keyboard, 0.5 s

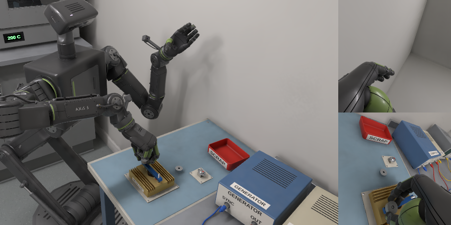R -46 686 821, -1 100 -1, 98 1 -22, 17, tips 16 31 124, 24 63 125, 6 63 125, -9 41 58, -21 40 52. L 53 364 1108, 3 -33 -95, -67 70 -26, 96, tips 15 12 123, 21 -106 124, 4 -106 125, -13 -107 122, -28 -104 102. Base. Camera 756, 3 52 85, 100 -5 0

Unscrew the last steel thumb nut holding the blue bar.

R> d1 s1 q43 x14 thumb -2 -9 3 index 1 4 1 middle 0 4 1 ring -1 2 -2 little 0 1 -1
